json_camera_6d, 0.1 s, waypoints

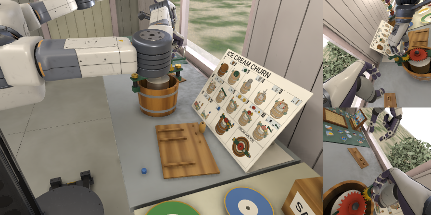R 33 -232 967, -4 83 56, 52 -46 72, 17, tips 15 30 124, 24 62 125, 6 63 125, -10 42 56, -22 42 51. L 20 -404 1073, 0 85 53, -85 -28 45, 34, tips 15 -22 124, 24 -71 125, 6 -71 126, -10 -40 66, -22 -39 59. Base. Camera 1341, 0 -85 -53
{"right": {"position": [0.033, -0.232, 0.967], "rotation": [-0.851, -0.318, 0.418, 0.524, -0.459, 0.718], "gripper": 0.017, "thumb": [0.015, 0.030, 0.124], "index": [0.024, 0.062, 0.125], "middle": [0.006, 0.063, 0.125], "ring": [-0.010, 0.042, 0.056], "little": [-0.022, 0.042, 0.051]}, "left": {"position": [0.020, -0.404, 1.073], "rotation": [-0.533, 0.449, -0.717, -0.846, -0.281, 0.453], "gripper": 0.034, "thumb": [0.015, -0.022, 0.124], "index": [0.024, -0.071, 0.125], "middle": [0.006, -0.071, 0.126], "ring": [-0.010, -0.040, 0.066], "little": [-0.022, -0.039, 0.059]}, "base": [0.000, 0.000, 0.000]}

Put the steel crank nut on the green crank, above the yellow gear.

{"right": {"position": [0.033, -0.231, 0.967], "rotation": [-0.490, -0.498, 0.716, 0.871, -0.241, 0.429], "gripper": 0.002, "thumb": [0.016, 0.042, 0.121], "index": [0.022, 0.056, 0.123], "middle": [0.006, 0.057, 0.123], "ring": [-0.011, 0.042, 0.056], "little": [-0.022, 0.042, 0.051]}, "left": {"position": [0.019, -0.405, 1.073], "rotation": [-0.533, 0.449, -0.717, -0.846, -0.281, 0.453], "gripper": 0.034, "thumb": [0.015, -0.023, 0.124], "index": [0.024, -0.071, 0.125], "middle": [0.006, -0.071, 0.126], "ring": [-0.010, -0.040, 0.066], "little": [-0.021, -0.039, 0.059]}, "base": [0.000, 0.000, 0.000]}
